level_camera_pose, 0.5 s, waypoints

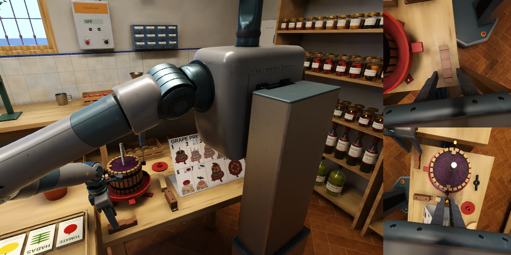R -245 488 923, -5 100 -2, -41 0 91, 14. L -329 709 662, 15 99 8, 43 0 -90, 54. Base. Camera 1528, 0 40 91, 100 1 0
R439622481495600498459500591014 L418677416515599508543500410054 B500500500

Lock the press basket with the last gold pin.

R439630481495600498459500591000
